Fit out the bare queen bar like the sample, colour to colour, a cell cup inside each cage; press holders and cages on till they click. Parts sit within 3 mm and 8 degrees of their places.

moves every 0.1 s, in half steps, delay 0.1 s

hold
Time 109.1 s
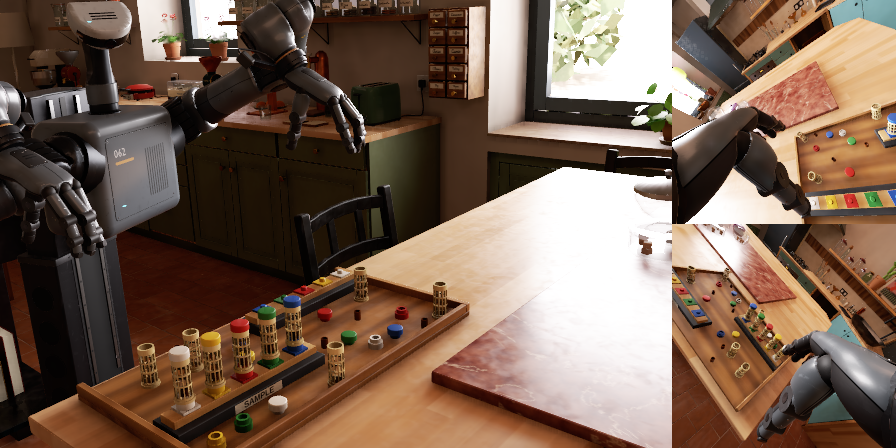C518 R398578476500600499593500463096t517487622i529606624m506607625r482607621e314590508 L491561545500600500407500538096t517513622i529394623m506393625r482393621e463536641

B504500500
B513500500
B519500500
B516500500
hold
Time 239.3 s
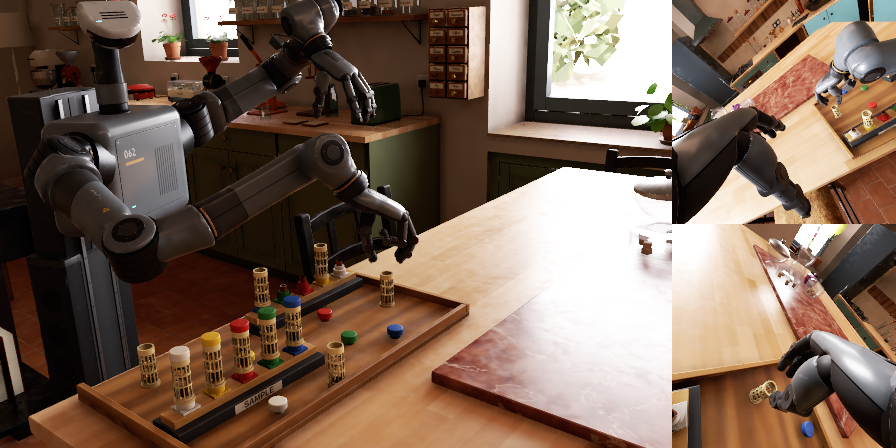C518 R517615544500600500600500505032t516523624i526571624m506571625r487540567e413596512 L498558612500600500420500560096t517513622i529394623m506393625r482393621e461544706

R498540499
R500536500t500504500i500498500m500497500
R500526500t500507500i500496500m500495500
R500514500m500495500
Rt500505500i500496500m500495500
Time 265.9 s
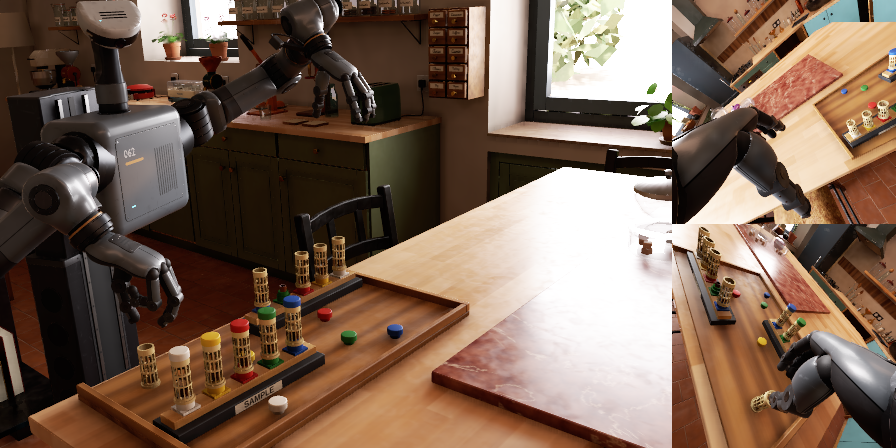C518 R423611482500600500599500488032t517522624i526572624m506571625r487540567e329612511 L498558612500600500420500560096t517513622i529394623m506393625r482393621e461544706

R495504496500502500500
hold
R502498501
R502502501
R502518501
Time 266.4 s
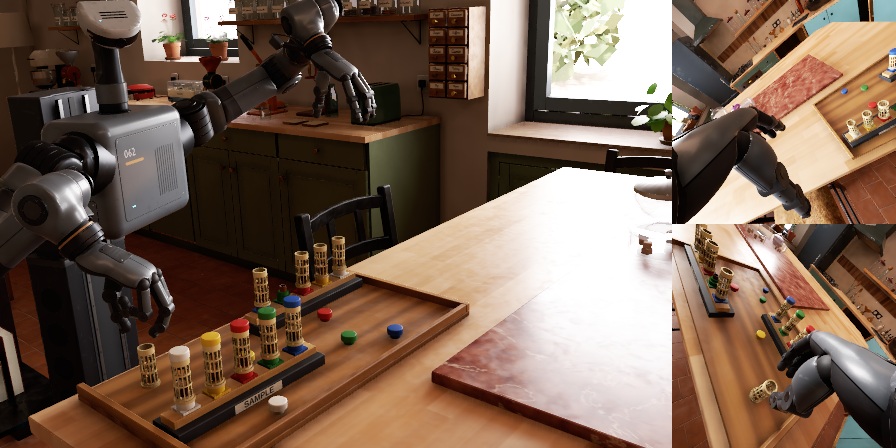C518 R421613479500600500599500487032t517522624i526572624m506571625r487540567e328613512 L498558612500600500420500560096t517513622i529394623m506393625r482393621e461544706

R502536501
R502542501
R502538501t500503500i500498500m500497500
R499526502t500505500i500496500m500495500
R500512500t500505500m500495500
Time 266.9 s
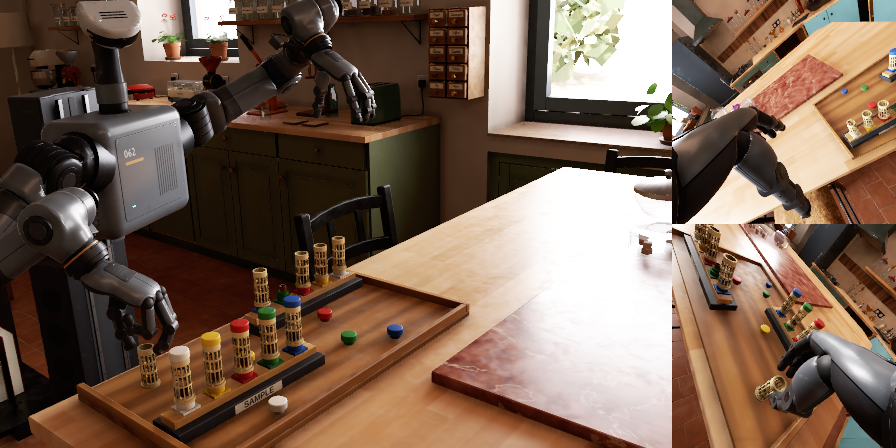C518 R422622480500600500599500487030t517524624i526571624m506570625r487540567e326615515 L498558612500600500420500560096t517513622i529394623m506393625r482393621e461544706

R500504500t500504500i500496500m500495500
Rt500504500i500496500m500495500
Rt500504500i500496500m500495500
Rt500499500i500496500m500499500
Rt500503499i500499500m500499499
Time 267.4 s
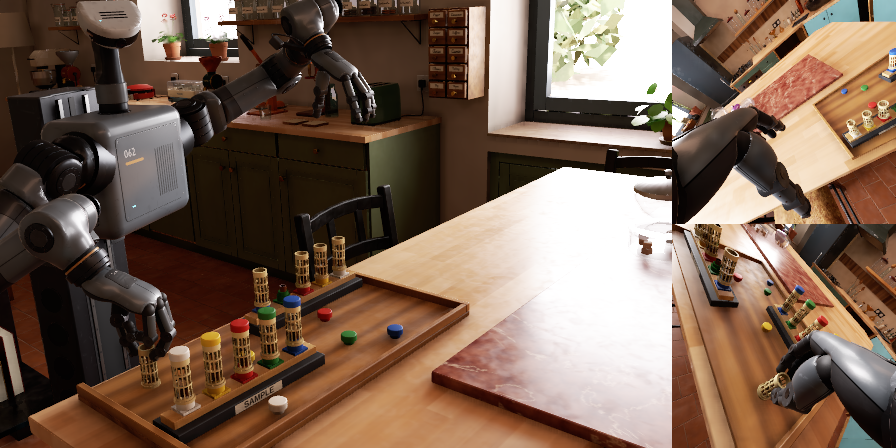C518 R422623479500600500599500487020t517528624i525566625m506564625r487540567e326615516 L498558612500600500420500560096t517513622i529394623m506393625r482393621e461544706

Rt501507498i500499499m500497498r500500498
Rt501509498r500500497
Rt501506498
R501498503t500505499i500498500r500500497
R511482514i500497500r500500497
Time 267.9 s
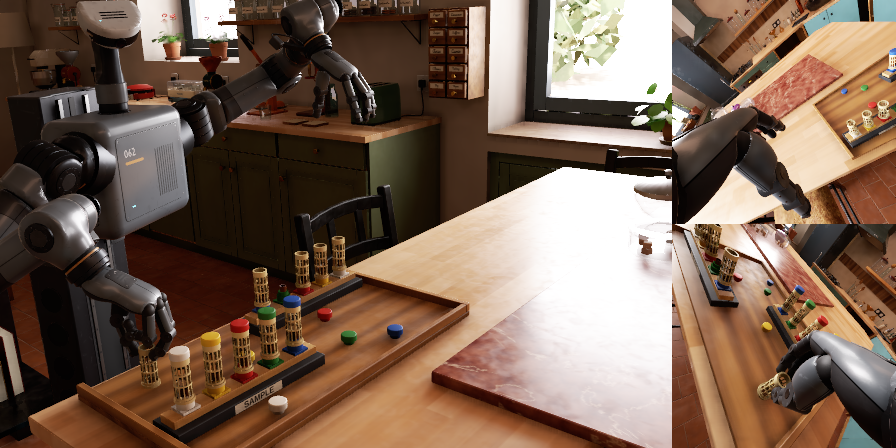C518 R422623480500600500599500487019t517529623i525566624m506563624r487540564e326615516 L498558612500600500420500560096t517513622i529394623m506393625r482393621e461544706

R523462526
R538448542t501506499r500500497
R549442556r500501498
R552440562r500501498
R554444563503498499500i500497499
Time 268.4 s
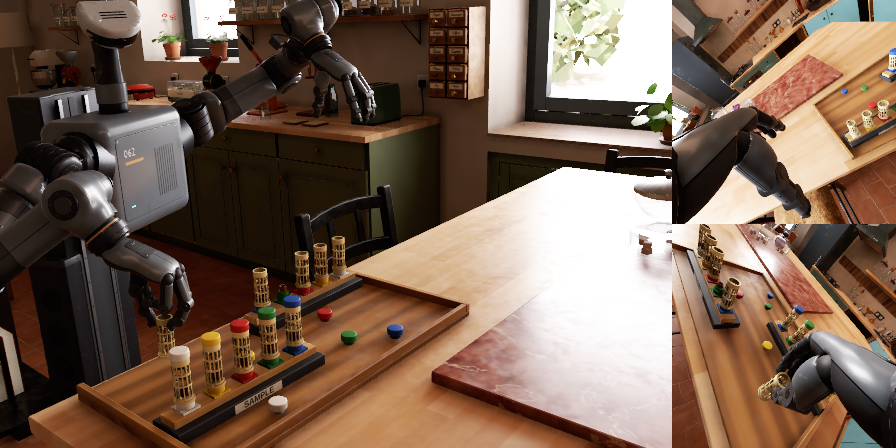C518 R431611490500600500599500487019t517529623i525565625m506563624r487541560e334610507 L498558612500600500420500560096t517513622i529394623m506393625r482393621e461544706

R556446564t500507498m500496499r500501498
R556448564
R557450567r500501498
R559454568
R560458570
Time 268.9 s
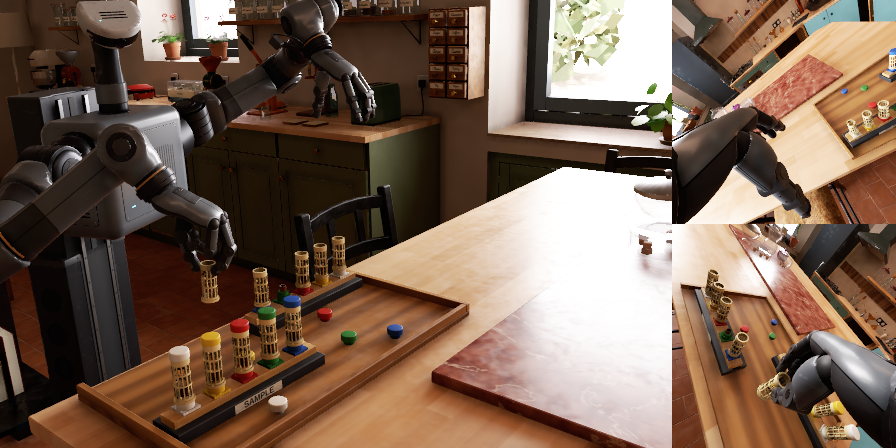C518 R445598506500600501599500488018t516529623i525565624m506563625r487542557e347601497 L498558612500600500420500560096t517513622i529394623m506393625r482393621e461544706

R560462570502500496500
R561468571
R564478575
R562502574
R557526567
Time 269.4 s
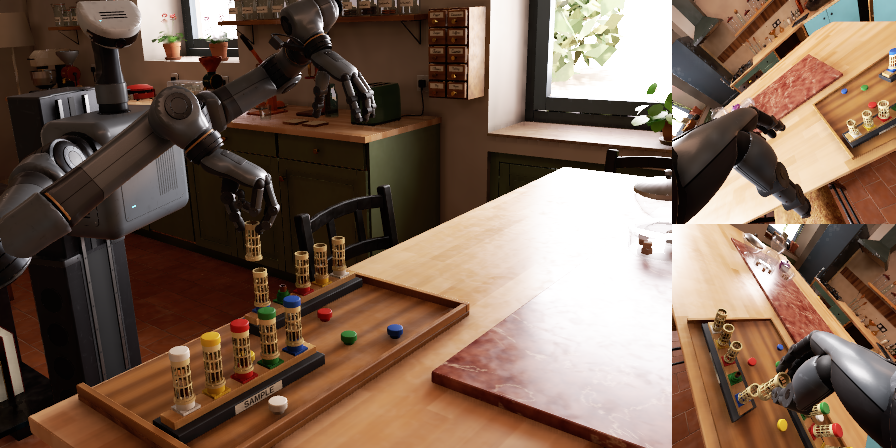C518 R463589527501600501599499487018t516529623i525565624m506563625r486542557e371586491 L498558612500600500420500560096t517513622i529394623m506393625r482393621e461544706

R538554545
R518572522
R505566509
R499546502503500499500
R500524500
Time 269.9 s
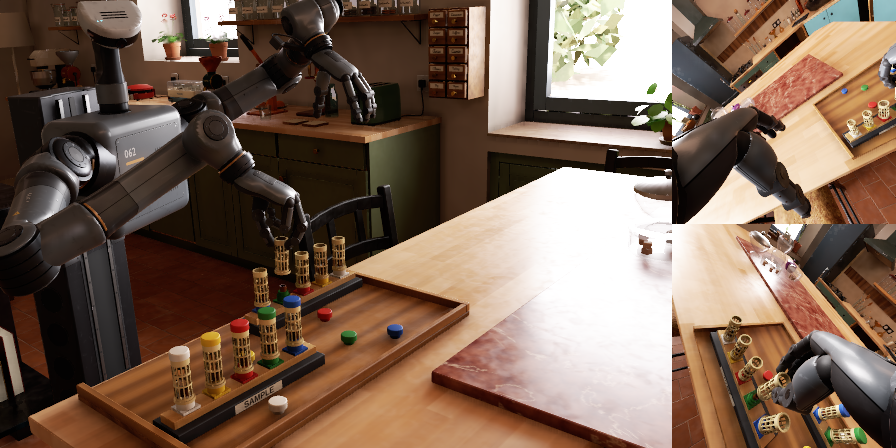C518 R470604536501600502599499488018t516529623i525565624m506563625r486542557e374592492 L498558612500600500420500560096t517513622i529394623m506393625r482393621e461544706

hold
hold
hold
R495510502496500498500
R492522503
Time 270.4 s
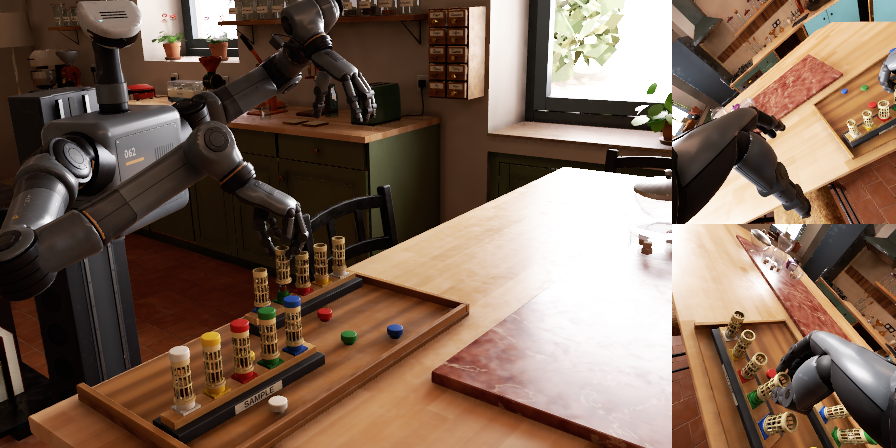C518 R470606536501600503599499488018t516529623i525565624m506563625r486542557e373593493 L498558612500600500420500560096t517513622i529394623m506393625r482393621e461544706

R495522502498500499500
R499516502
R502512501
R500510500t502507499i500496499
R498508499
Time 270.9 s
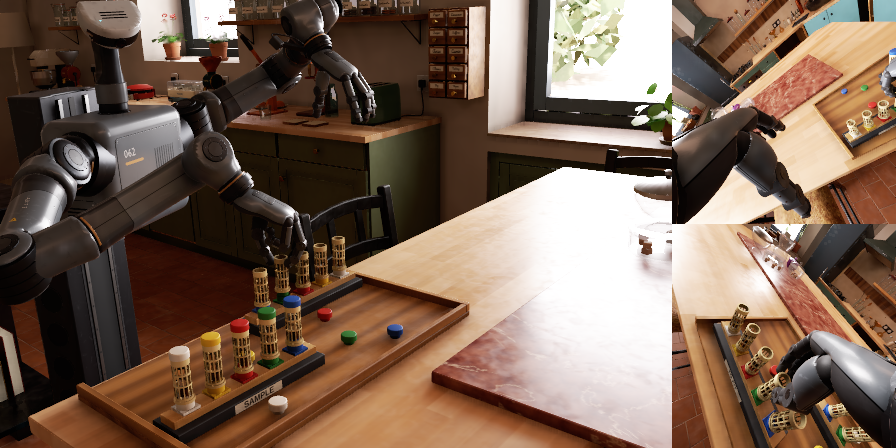C518 R469610536502600501599498488018t516529623i525565624m506563625r486542557e371595493 L498558612500600500420500560096t517513622i529394623m506393625r482393621e461544706

R498508499
R500506500
hold
hold
R500502500500498500500t500505499i500497499m500497499
Rt500502500i500499500m500499500
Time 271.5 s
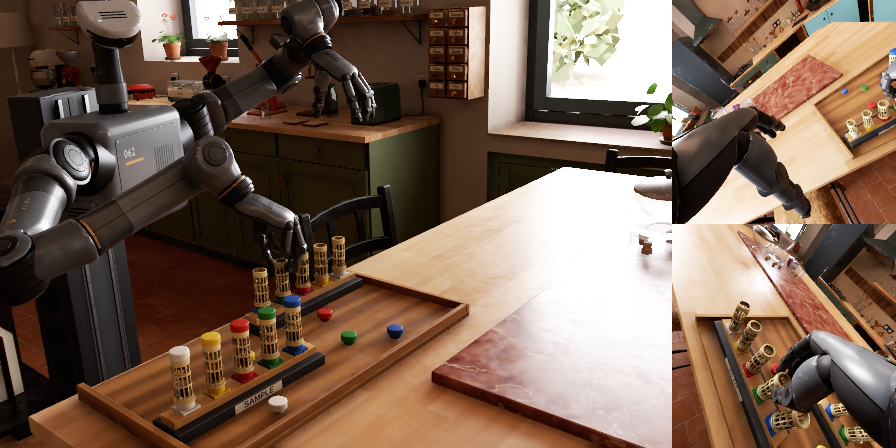C518 R469612536502600501599498488018t517529624i525565624m506563625r486542557e370595493 L498558612500600500420500560096t517513622i529394623m506393625r482393621e461544706

Rt500499500i500501500m500501500
Rt500499500i500502500m500502500
Rt500498500i500502500m500502500
R500498500i500502500m500502500
R500482500
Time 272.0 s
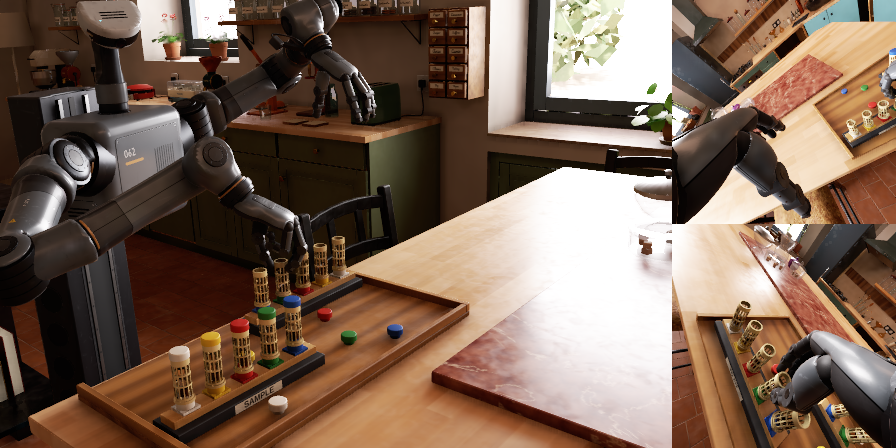C518 R469612536502600501599498488023t517527624i525567624m506565625r486542557e370595493 L498558612500600500420500560096t517513622i529394623m506393625r482393621e461544706

R500466500t500504500i500498500m500497500r500498510
R502472501499502502500t500506500i500496500m500495500
R502486501498502504500t500506500i500496500m500495500
R502496501500500504500t500505500i500495500m500495500
Rt500505500i500495500m500495500
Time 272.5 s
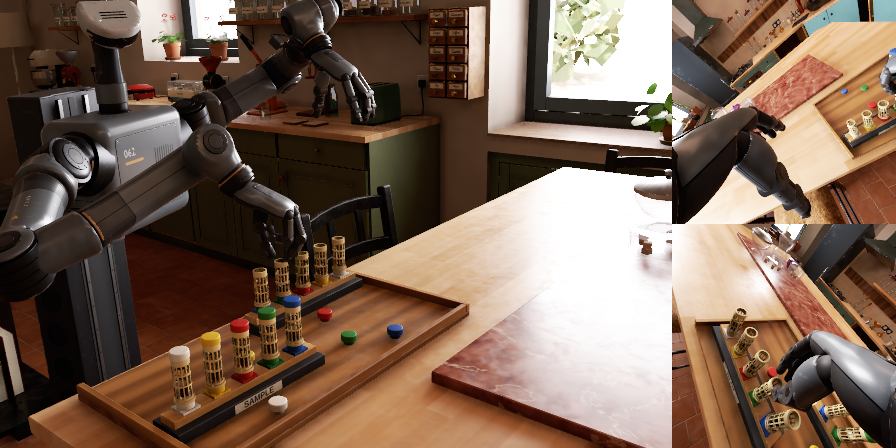C518 R469607536501600500599499488014t517532624i525564625m506561625r487540566e374593493 L498558612500600500420500560096t517513622i529394623m506393625r482393621e461544706

Ri500495500
R497504501t500501500i500497500m500499500
R497510501t500505499m500498499r500500499
R498516499t500501500i500498500m500500499r500499500
R499522497m500501500
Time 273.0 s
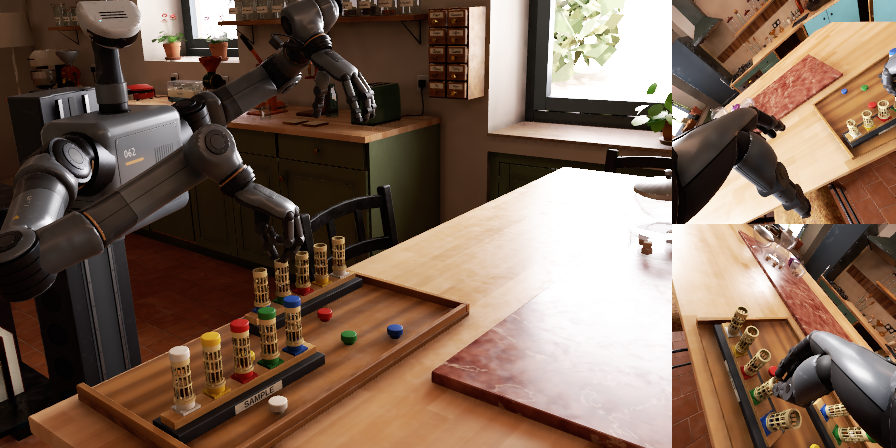C518 R469608536500600500599500488005t517536624i525559625m506557624r487540567e373593493 L498558612500600500420500560096t517513622i529394623m506393625r482393621e461544706

R495530497r500500501
R495536496i500499500m500502502
R496542494i500499500
Rm500503503
Rm500504503
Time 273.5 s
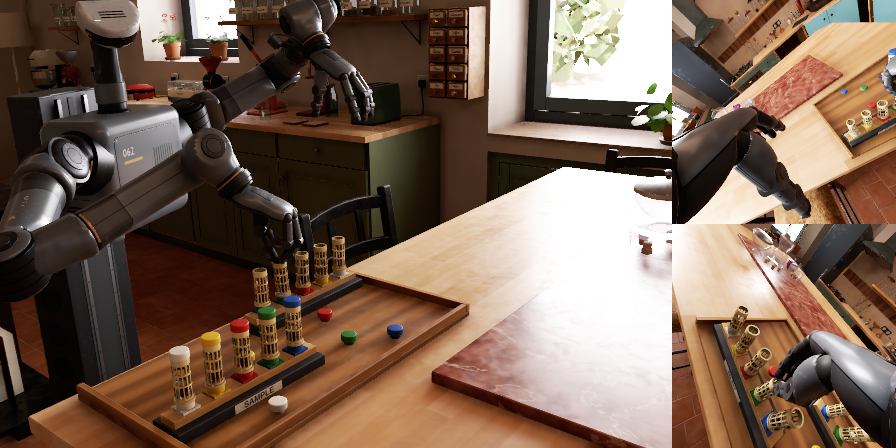C518 R469609536503600500599497488003t517536624i524557624m506555623r487540567e371594493 L498558612501600500420501560096t517513622i529394623m506393625r482393621e461544706

hold
Rt500500499m500505503
Rm500505504
Rm500506504
R499528497m500505503
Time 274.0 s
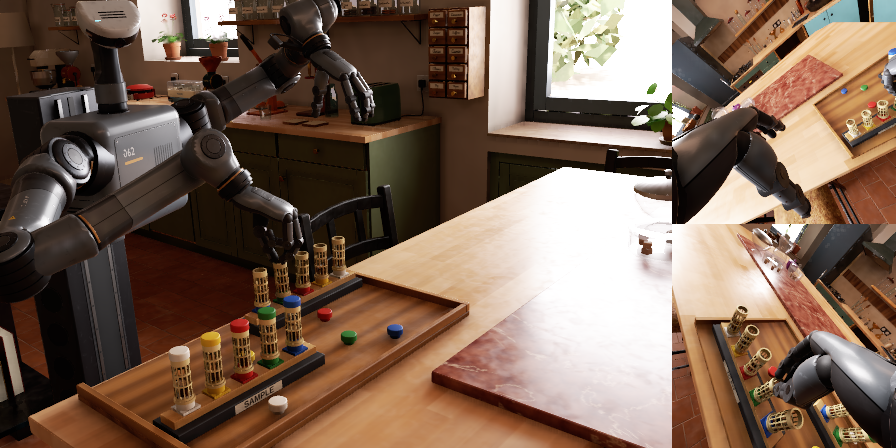C518 R469609536503600500599497488003t517535623i524557624m506554623r487540567e371594493 L498558612500600500420501560096t517513622i529394623m506393625r482393621e461544706

R500516500t500502500m500504503r500500499
R500504500t500499500i500502500m500506502
R500494500t500494501i501507501m500510502
R502492501t500490500i501510500m500512501
Rt500491500m500509500
